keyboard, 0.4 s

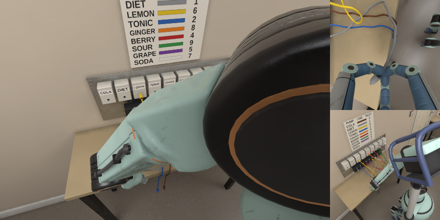R -103 562 249, 9 92 38, -8 39 -92, 0, tips 0 -10 131, 1 1 132, -8 4 131. Base. Camera 1515, 0 69 72, 100 0 0

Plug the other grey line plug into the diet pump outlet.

> a9 r59 w36 k5 e27 j11 z16
